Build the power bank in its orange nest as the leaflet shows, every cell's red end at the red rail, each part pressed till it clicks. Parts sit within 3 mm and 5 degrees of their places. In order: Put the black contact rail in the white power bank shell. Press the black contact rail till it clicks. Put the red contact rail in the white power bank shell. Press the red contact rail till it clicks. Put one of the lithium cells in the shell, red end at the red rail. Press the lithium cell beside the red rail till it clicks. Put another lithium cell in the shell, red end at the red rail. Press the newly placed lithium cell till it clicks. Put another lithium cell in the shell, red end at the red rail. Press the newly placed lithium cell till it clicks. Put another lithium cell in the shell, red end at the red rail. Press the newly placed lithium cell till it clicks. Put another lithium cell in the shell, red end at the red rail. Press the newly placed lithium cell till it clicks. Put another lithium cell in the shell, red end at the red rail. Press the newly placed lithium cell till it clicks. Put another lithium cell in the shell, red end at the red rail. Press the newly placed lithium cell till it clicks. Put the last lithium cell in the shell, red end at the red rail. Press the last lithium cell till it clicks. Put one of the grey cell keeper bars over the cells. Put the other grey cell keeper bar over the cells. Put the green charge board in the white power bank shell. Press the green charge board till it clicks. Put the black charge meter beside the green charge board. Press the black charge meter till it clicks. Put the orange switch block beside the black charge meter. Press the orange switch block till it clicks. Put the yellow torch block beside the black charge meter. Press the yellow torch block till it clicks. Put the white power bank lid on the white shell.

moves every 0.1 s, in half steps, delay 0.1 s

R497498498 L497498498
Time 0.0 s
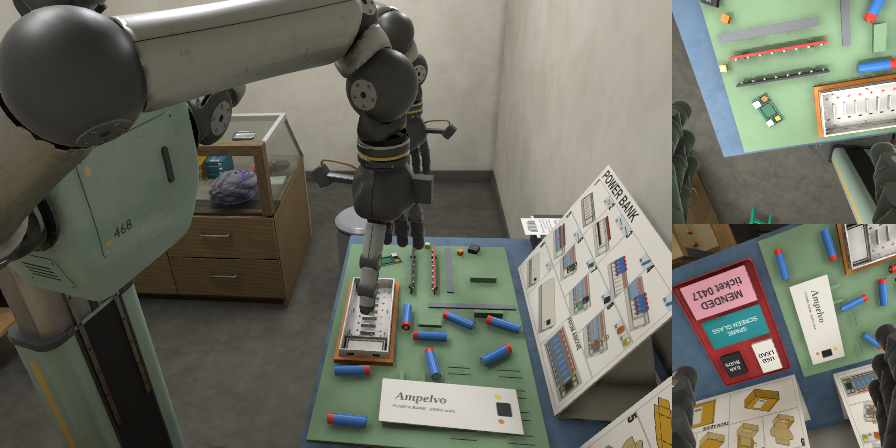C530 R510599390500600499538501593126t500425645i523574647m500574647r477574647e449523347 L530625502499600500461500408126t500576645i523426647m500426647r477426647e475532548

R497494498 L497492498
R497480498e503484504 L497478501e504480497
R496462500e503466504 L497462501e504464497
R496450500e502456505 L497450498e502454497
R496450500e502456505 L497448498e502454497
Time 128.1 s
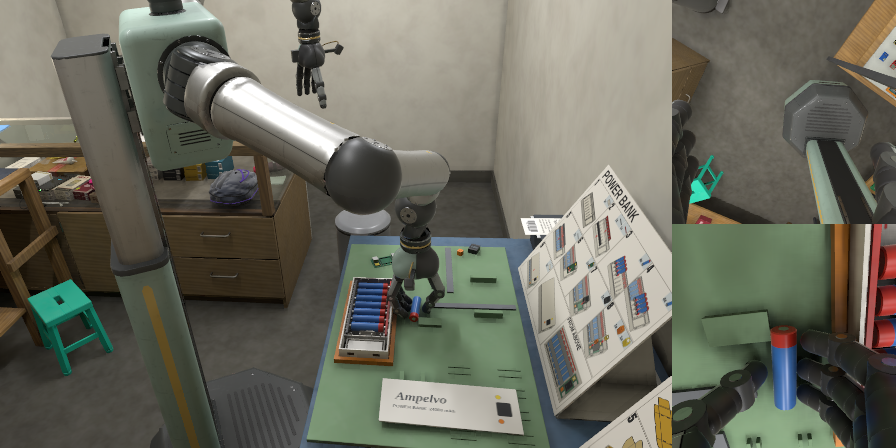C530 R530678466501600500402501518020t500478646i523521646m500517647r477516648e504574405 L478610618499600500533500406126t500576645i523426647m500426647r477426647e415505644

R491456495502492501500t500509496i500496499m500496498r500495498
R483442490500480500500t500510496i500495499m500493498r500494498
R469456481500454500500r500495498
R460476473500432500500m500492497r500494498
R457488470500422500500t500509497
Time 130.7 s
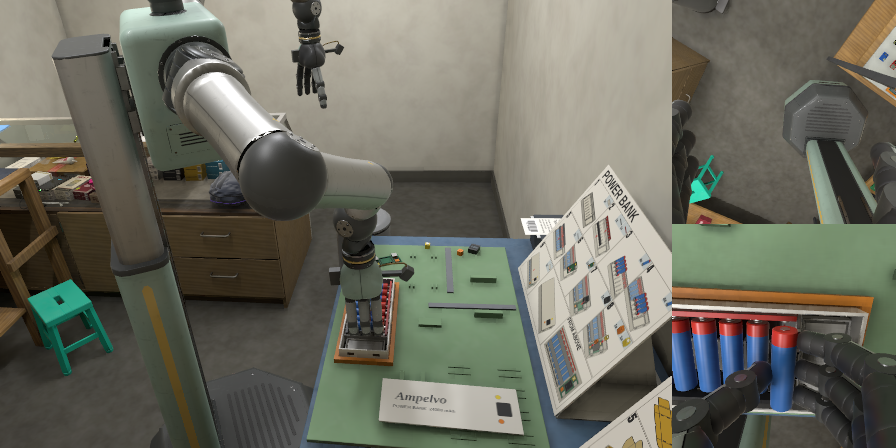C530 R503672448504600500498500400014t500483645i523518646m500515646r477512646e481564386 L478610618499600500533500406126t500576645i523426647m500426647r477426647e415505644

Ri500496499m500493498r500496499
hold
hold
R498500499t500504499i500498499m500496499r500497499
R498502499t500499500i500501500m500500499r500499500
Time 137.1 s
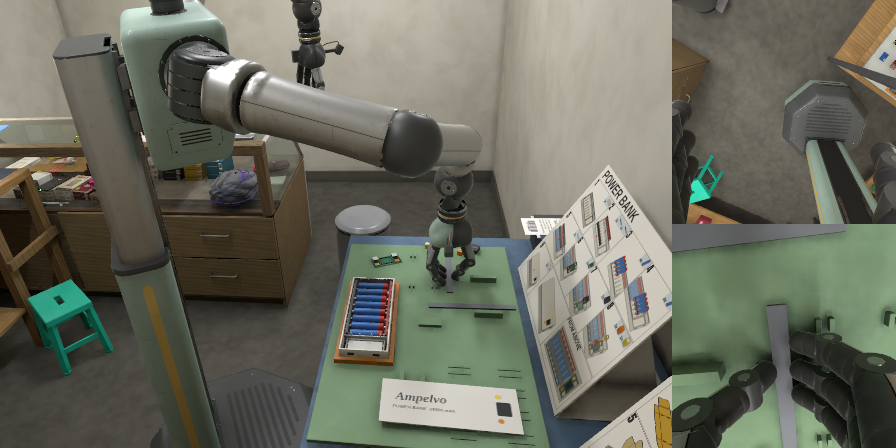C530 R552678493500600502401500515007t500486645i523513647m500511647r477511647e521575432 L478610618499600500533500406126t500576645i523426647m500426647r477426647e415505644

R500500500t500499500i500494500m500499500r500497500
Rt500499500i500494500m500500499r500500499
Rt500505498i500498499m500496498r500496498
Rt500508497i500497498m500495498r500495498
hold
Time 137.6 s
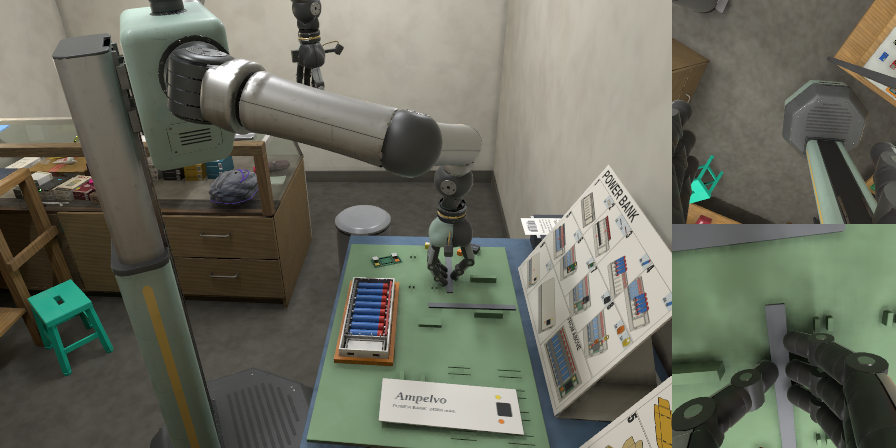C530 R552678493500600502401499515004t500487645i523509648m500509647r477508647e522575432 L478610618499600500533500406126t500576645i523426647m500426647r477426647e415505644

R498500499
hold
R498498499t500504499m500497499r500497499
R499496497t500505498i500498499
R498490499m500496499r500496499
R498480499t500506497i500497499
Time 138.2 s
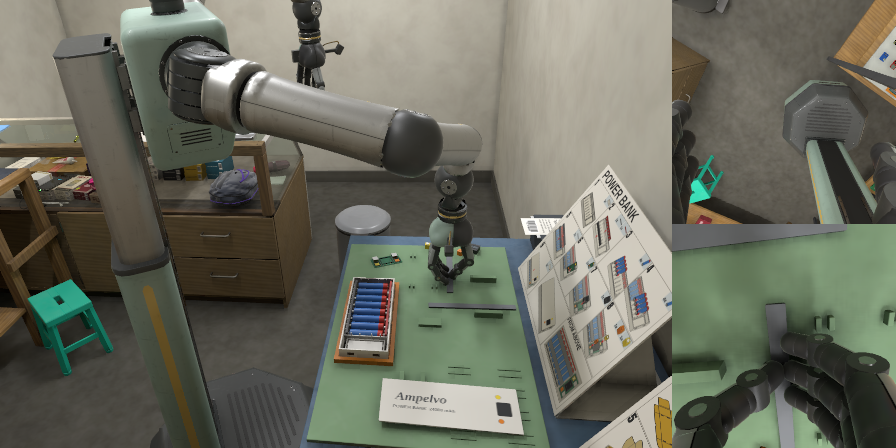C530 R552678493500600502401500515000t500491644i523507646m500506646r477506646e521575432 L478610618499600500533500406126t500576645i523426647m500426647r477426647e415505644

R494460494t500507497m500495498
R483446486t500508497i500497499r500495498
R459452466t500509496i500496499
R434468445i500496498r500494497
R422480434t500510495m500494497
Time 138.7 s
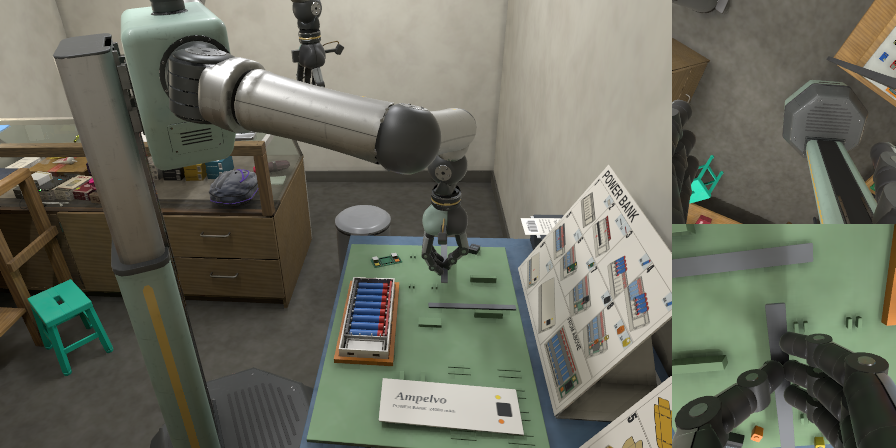C530 R548668489500600502401500515000t500492644i523506646m500506646r477506647e519570425 L478610618499600500533500406126t500576645i523426647m500426647r477426647e415505644

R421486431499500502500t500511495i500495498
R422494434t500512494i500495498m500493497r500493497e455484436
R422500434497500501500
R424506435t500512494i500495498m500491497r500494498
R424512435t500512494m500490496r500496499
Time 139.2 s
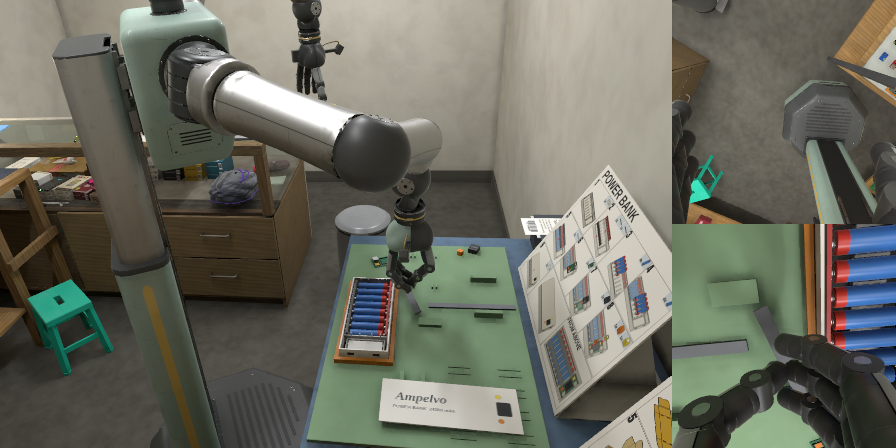C530 R527665471500600501401500515000t500495643i523503644m500507646r477500644e507567406 L478610618499600500533500406126t500576645i523426647m500426647r477426647e415505644

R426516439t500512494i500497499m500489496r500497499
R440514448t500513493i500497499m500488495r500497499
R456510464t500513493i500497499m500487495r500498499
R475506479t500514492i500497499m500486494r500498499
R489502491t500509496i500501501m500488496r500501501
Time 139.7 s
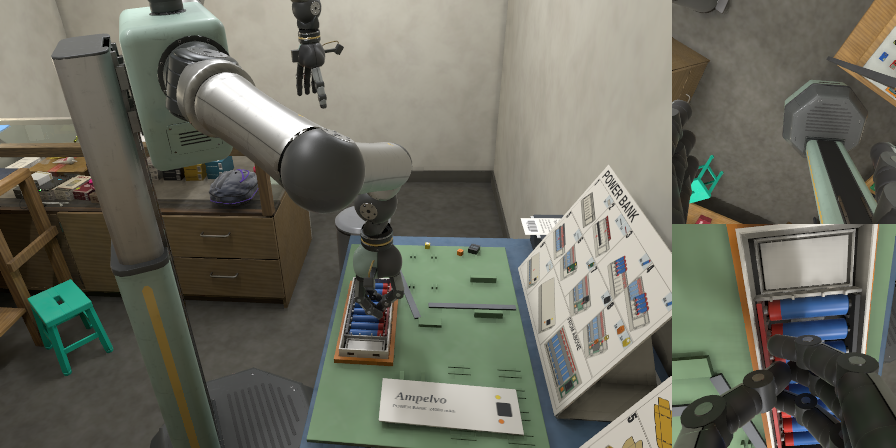C530 R510669456500600501401500515000t500497642i523498643m500508647r477496643e492566392 L478610618499600500533500406126t500576645i523426647m500426647r477426647e415505644

Rt500502499i500505503m500492498r500504503
Rt500496501i500507503m500495499r500507503
R502498501500504500500
R521490507500526500500t500496501i500506502m500499499r500507502
R544484515500550500500t500493500i500509501m500505499r500510501
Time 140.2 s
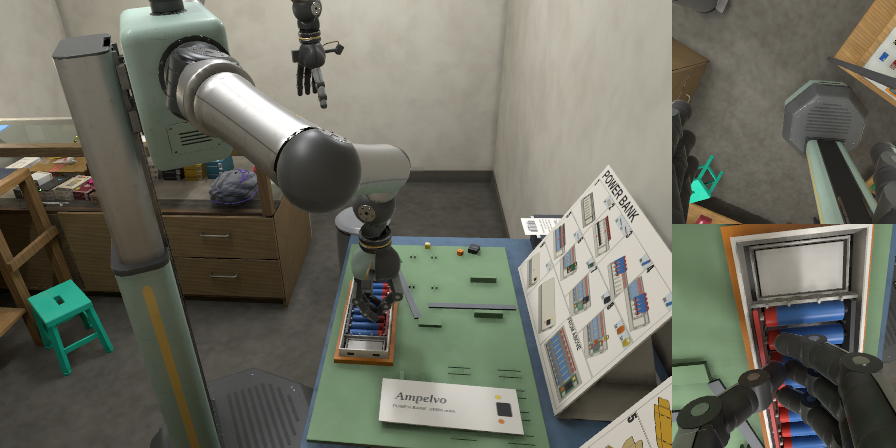C530 R510669456500600500402500519000t500492644i523504645m500507647r477501645e490565392 L478610618499600500533500406126t500576645i523426647m500426647r477426647e415505644

R558484523500564500500t500490501i500510501m500509500r500512501
R563486523500568500500i500508501m500508500
R563488523500570500500r500506500
R561492522500570500500t500498500r500503500
R559496521500570500500
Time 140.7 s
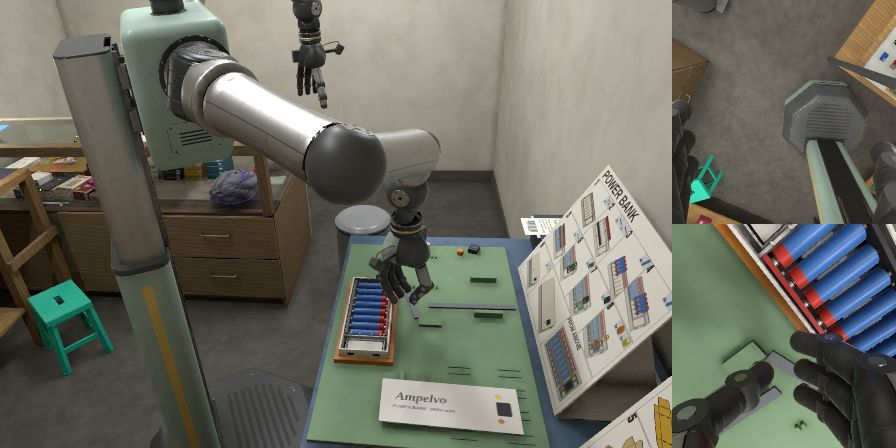C530 R526666461500600501430499571014t500483645i523514647m500515647r477514646e498567398 L479610618499600500533500406126t500576645i523426647m500426647r477426647e415505644

R562500520498570499500t500501500i500501500m500499500e539504537
R562506520498570499500e539502540
R561508522500568500500e535510540
R555508521500562500500e530514537
R546508516500554500500e526512535
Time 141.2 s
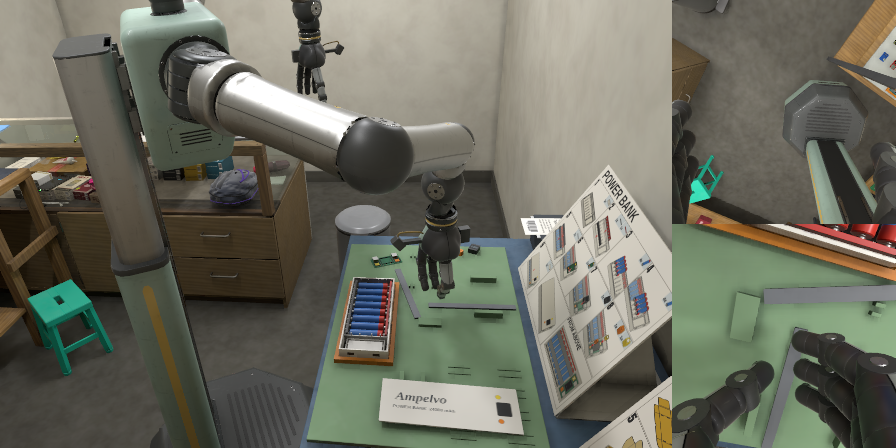C530 R543667467500600500487500599013t500483645i523515647m500515647r477515646e508568407 L479610618499600500533500406126t500576645i523426647m500426647r477426647e415505644

R531506510498538499500
R518502505499522497500
R507500504501512498500
hold
hold
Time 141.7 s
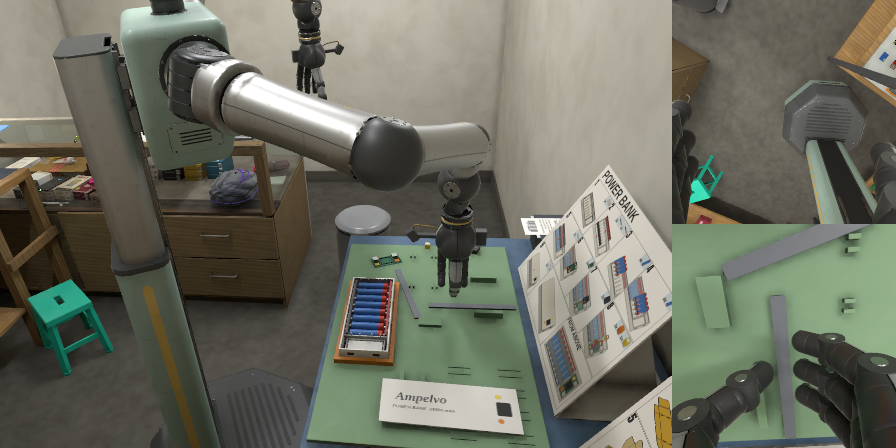C530 R550669470500600500513500599013t500484645i523515647m500515647r477515646e512570413 L478610618499600500533500406126t500576645i523426647m500426647r477426647e415505644

R498498499
R498502499
R498520499498500499500
R497538501
R497538501499500497500
R497530501
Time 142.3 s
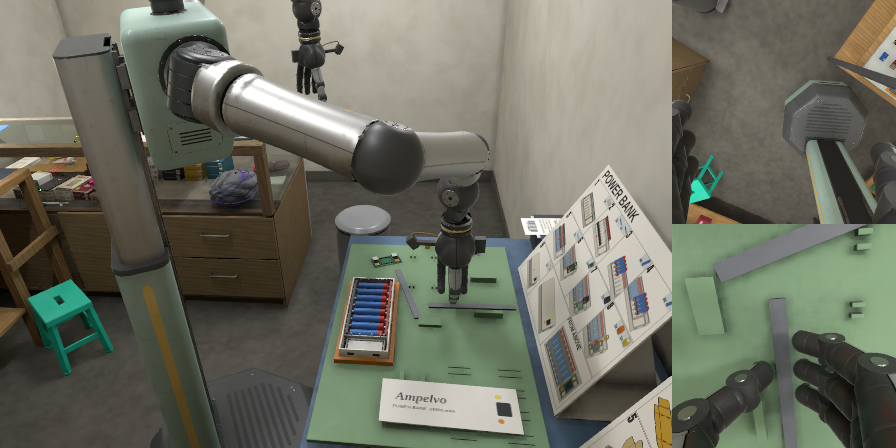C530 R550673470500600499513501599013t500484645i523515647m500515647r477515646e512572414 L478610618499600500533500406126t500576645i523426647m500426647r477426647e415505644

R498520499
R498510499
hold
R498500499
hold
hold
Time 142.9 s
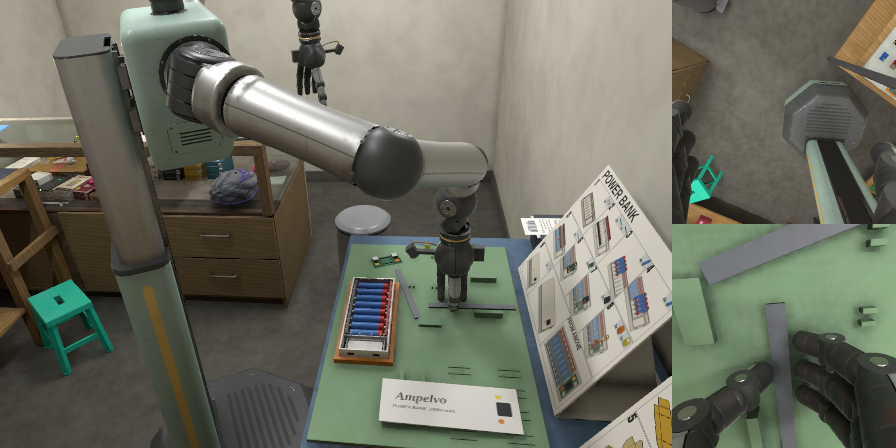C530 R550678470501600500513500599013t500484645i523515647m500515647r477515646e512575414 L478610618499600500533500406126t500576645i523426647m500426647r477426647e415505644

R496500500t500501500i500498500m500497500r500499500
Rt500505500i500494500m500494500r500495500
hold
Ri500494499m500494499r500495500
Rt500505500i500493499m500494499r500495500
Rt500505500i500494500m500499500r500495500
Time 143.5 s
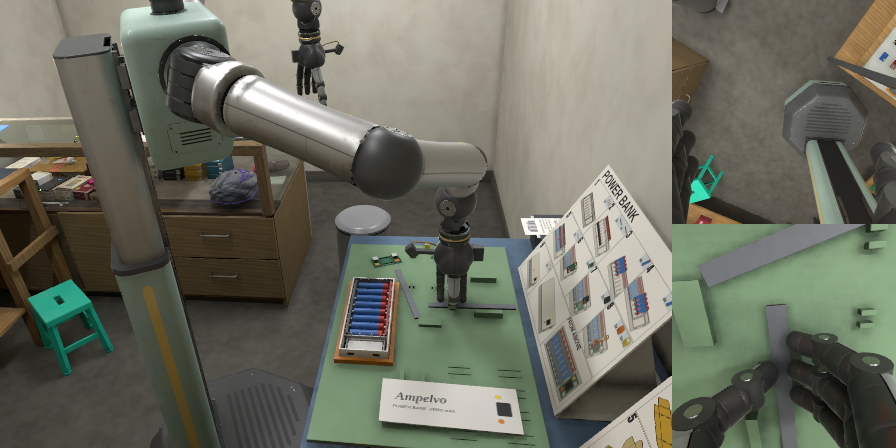C530 R549678470501600500513500599004t500487645i523510647m500510647r477510647e512575414 L478610618499600500533500406126t500576645i523426647m500426647r477426647e415505644

Rt500505500i500499500r500500499
Rt500506499i500500499r500501499
Rt500506497i500495498m500495498r500496498
hold
Rt500505497
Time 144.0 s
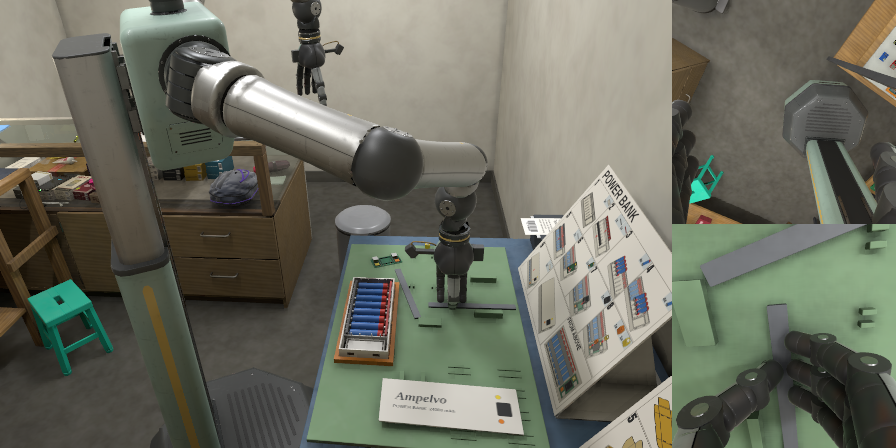C530 R549678470501600500513500599000t500491645i523509647m500509647r477508646e512575414 L478610618499600500533500406126t500576645i523426647m500426647r477426647e415505644

hold
R498500499t500505498i500496499m500496499r500497500
R498496499
R498488499t500506497i500496498m500496498r500496499
R497478498t500507497i500496498m500495498
R490458497500494500500t500508496i500495498r500495498
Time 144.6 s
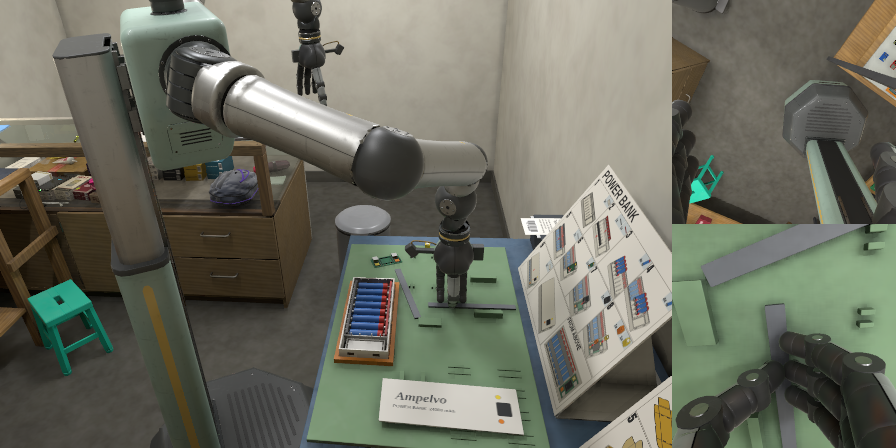C530 R549677470501600499513500599000t500492644i523506647m500507646r477506647e512574414 L479610618499600500533500406126t500576645i523426647m500426647r477426647e415505644

R480446496502482501500t500509496m500495498
R458454488500458500500
R440474480500434500500t500511495i500494497m500494497r500494497
R431486476500424500500
R429490475499422502500t500512494i500493497m500493497r500493497e468484462
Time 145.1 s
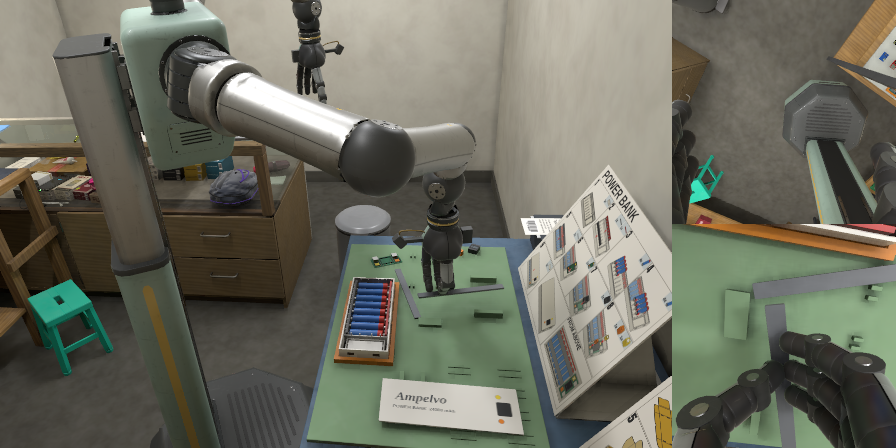C530 R541667467501600500483500599000t500492644i523506647m500506646r477506647e507569407 L478610618499600500533500406126t500576645i523426647m500426647r477426647e415505644

R428494476499424502500t500513494e470486467
R430498477499424502500t500514493i500492497e469490469
R428506476499422502500i500492496m500492496r500492496e467492468
R428510476500422500500t500515492i500491496
R436510479500430500500
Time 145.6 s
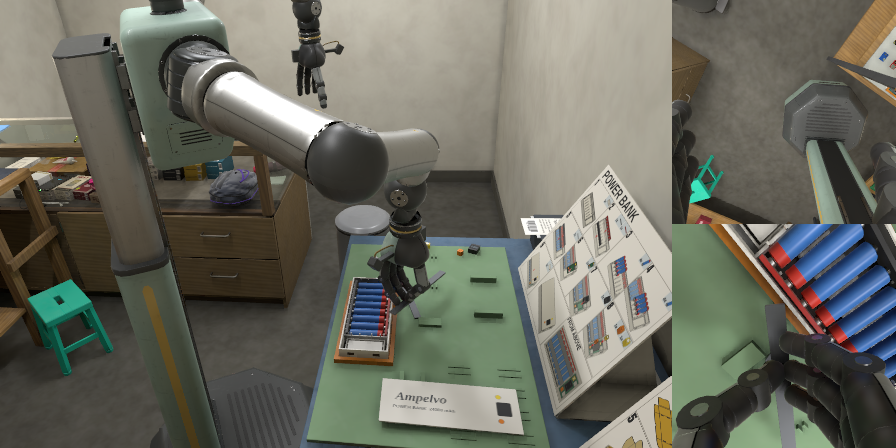C530 R524666461500600500427500568000t500492644i523506647m500506646r477506646e498566397 L478610618499600500533500406126t500576645i523426647m500426647r477426647e415505644

R441510479499438502500t500517491m500491496r500491496
R456508485499454502500
R473506492500470500500t500518490i500490495m500490495r500490495
R488502498500486500500
hold
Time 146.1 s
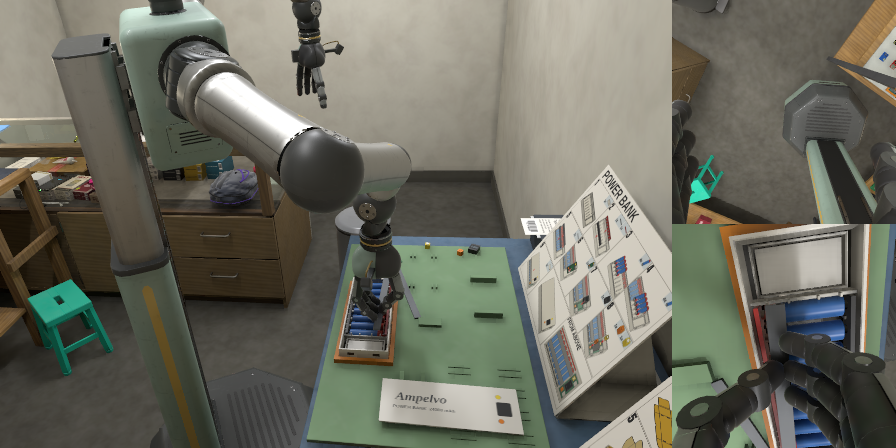C530 R510669456500600500402500517000t500492644i523506647m500506646r477506646e491566392 L478610618499600500533500406126t500576645i523426647m500426647r477426647e415505644

hold
R498498499
R498500499
R497504501501498498500
R498508503
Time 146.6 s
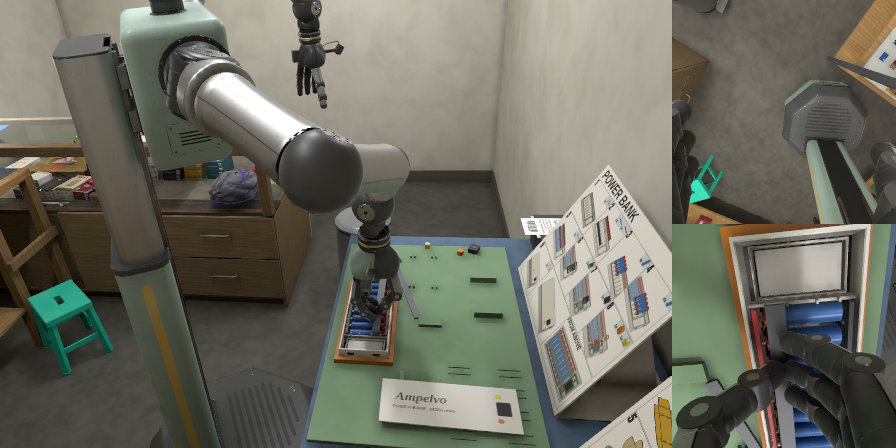C530 R509670456500600500401500515000t500492644i523506647m500506646r477506646e491566392 L478610618499600500533500406126t500576645i523426647m500426647r477426647e415505644

R498510503
R498508503
R497504501
R499502502
R498502503
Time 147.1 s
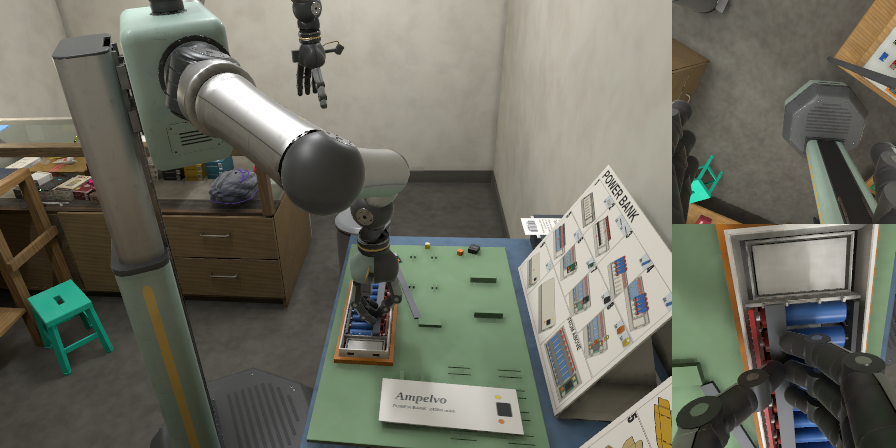C530 R509672456501600500401500515000t500492644i523506647m500506646r477506646e491567392 L479610618499600500533500406126t500576645i523426647m500426647r477426647e415505644

R500504504
R500506504
R500508504
R500508504
R500510504
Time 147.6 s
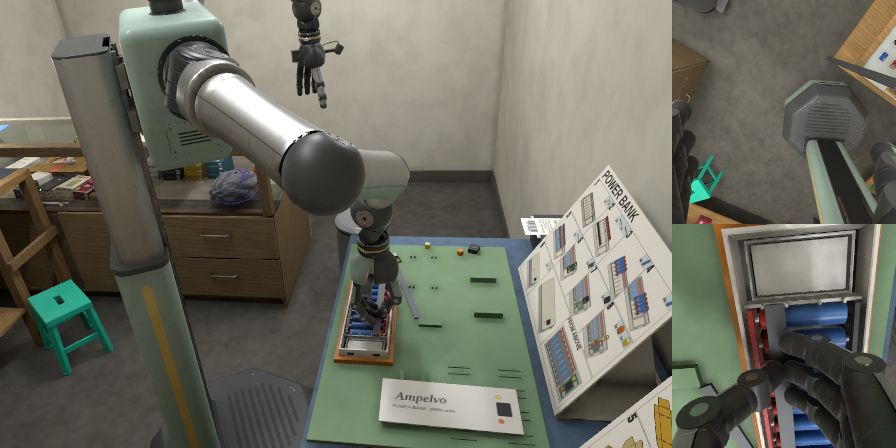C530 R509673456501600500401501515000t500492644i523506646m500506646r477506646e492567393 L478610618499600500533500406126t500576645i523426647m500426647r477426647e416505644

hold
hold
R500500504t500516491i500492496m500492496r500492496
R502490505502504501500t500507496i500499499m500499499r500499499
R506478510503522499500t500496500i500506500m500506500r500506500
R509470516501544498500t500492501i500509501m500509501r500508501
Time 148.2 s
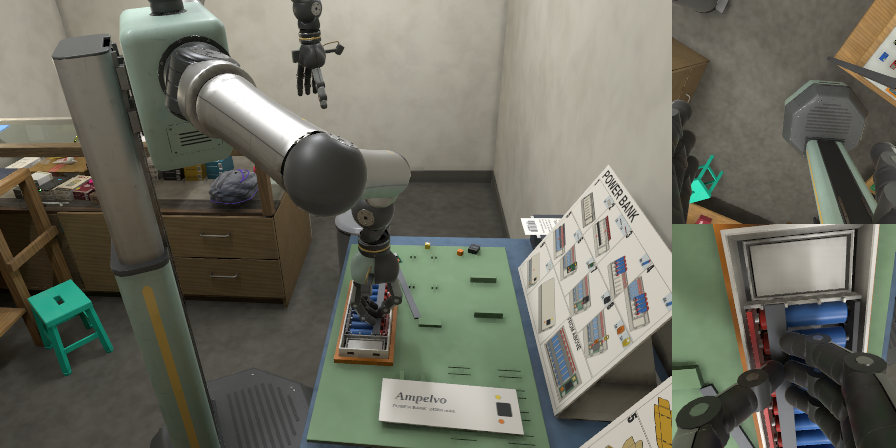C530 R510672457500600500402500517000t500492644i523506646m500507646r477507646e492567393 L479610618499600500533500406126t500576645i523426647m500426647r477426647e416505644

R510478515500562500500t500490502i500509501r500508501
R515488518500572500500t500493501
R517492519500578500500i500502500
R517494519500580500500e524500518
R517496519500578500500
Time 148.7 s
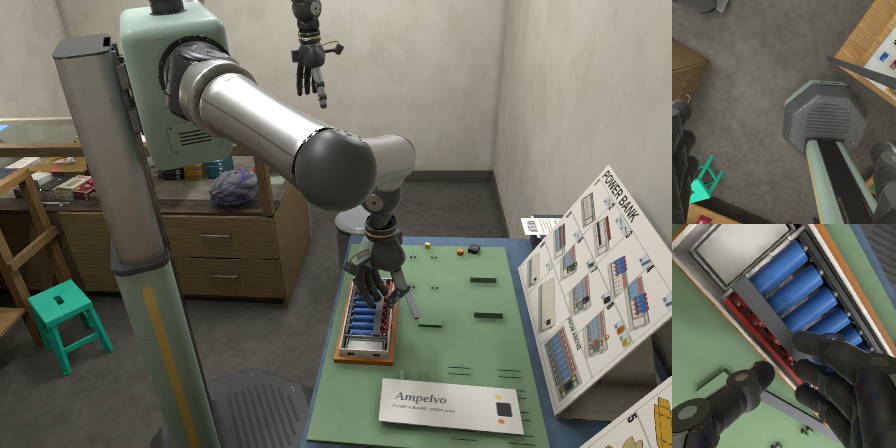C530 R514667461501600500431500572013t500484645i523515647m500515647r477515647e495567395 L478610618499600500533500406126t500576645i523426647m500426647r477426647e415505644

R517496519500576500500
R515496518502578501500
R515496518500578500500
R515498518500578500500
R517500519500578500500
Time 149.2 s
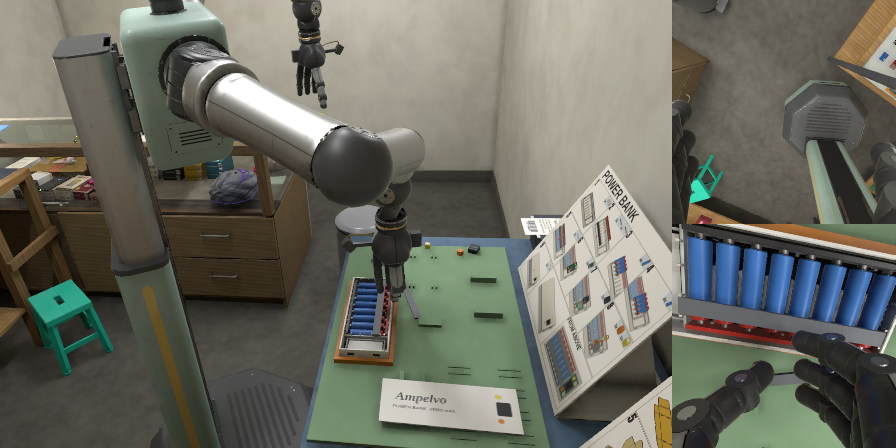C530 R518667466501600500489500599014t500483645i523515647m500515647r477515647e500568400 L478610618499600500533500406126t500576645i523426647m500426647r477426647e415505644

R517500519502576501500e519502520
R515502518502578501500e519500520
R515502518500578500500
R515502518500576500500
R517504519500578500500
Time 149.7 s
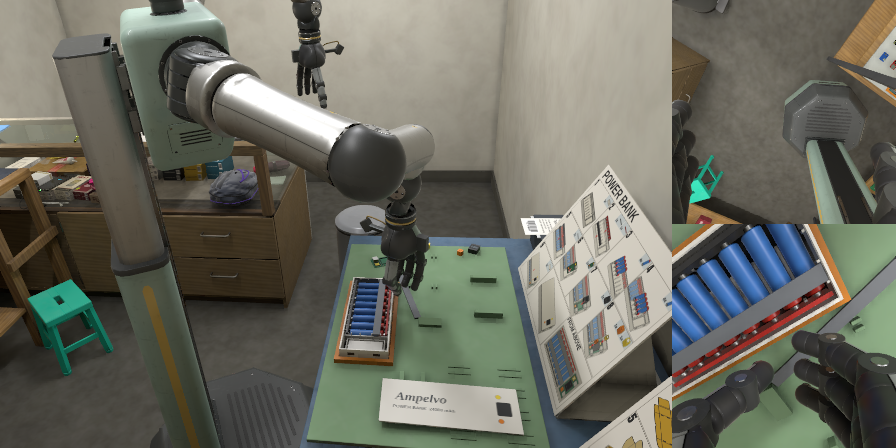C530 R524667471500600500563500577014t500483645i523515647m500515647r477515647e505570404 L478610618499600500533500406126t500576645i523426647m500426647r477426647e415505644

R517504519500578500500
R515504515500574500500
R513502514500564500500
R510502510500548500500
R505500507500528500500
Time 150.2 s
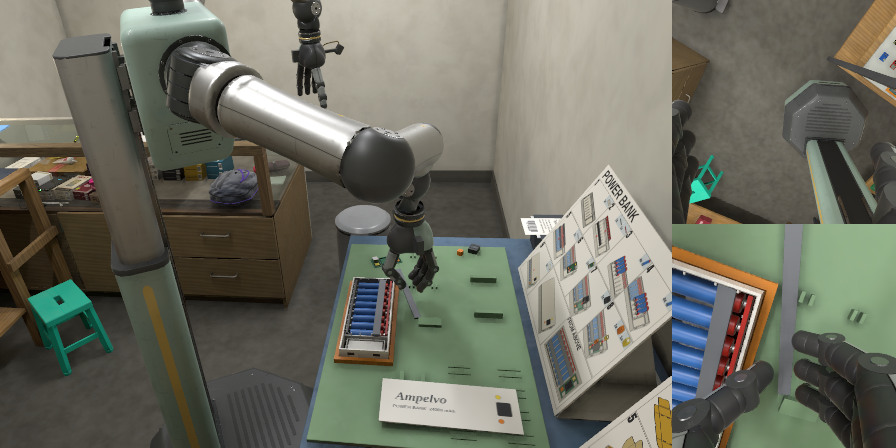C530 R528669476500600501597500522014t500483645i523515647m500515647r477515647e508573409 L478610618499600500533500406126t500576645i523426647m500426647r477426647e415505644

R501500503500514500500
hold
hold
hold
R497520496
R498540495e501510503
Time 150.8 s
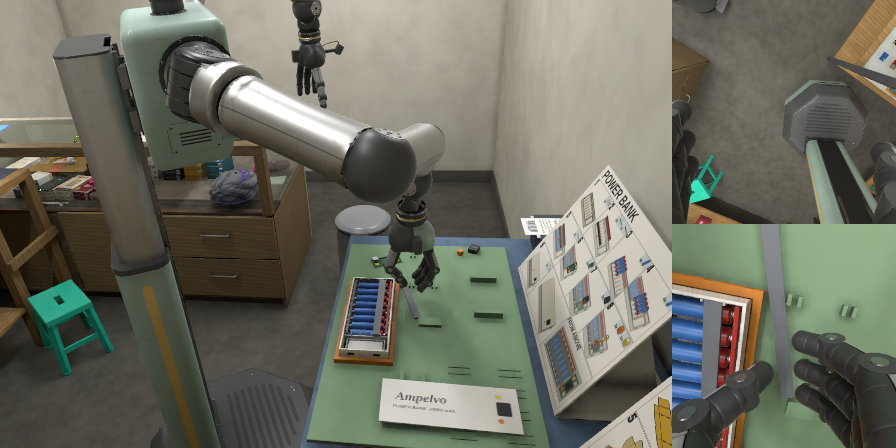C530 R529669476500600501599500513014t500483645i523515647m500515647r477515647e509573410 L478610618499600500533500406126t500576645i523426647m500426647r477426647e415505644

R498542495
R501530498
R500520500
R497510501
R497502501
